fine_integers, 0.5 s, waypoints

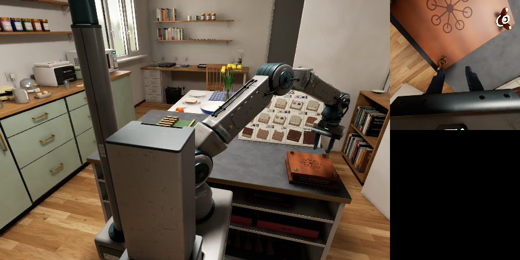R 499 -479 83, 1 2 -100, 50 87 3, 42. Base. Camera -454 -163 560, 88 24 -42, 26 -96 -1
49864,-47895,8329,8043,30288,408,4238,0,0,0

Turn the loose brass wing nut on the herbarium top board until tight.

46218,-46920,8265,8037,30274,388,4257,0,-1,-5
